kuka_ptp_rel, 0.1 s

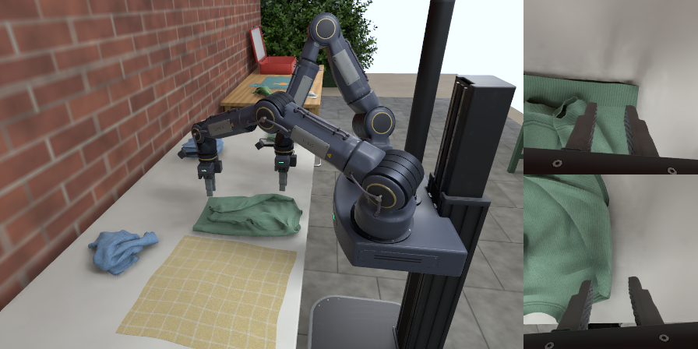R joints -19 34 -11 126 -21 24 30, 355 -130 865, 0 9 -100, -1 -100 -9, 38. L joints -30 80 -13 41 -6 69 33, 607 -73 856, 0 1 -100, 6 -100 -1, 29. Torso joints 530. Base. Camera 226 930 1457, 17 -87 -46, -98 -18 -3

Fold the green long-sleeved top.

R: PTP_REL {A1 -0.54, A2 0.83, A3 -0.18, A4 0.03, A5 -0.01, A6 -0.76, A7 0.57}
L: PTP_REL {A1 -0.43, A2 0.72, A3 0.00, A4 -0.40, A5 -0.13, A6 -0.45, A7 0.21}
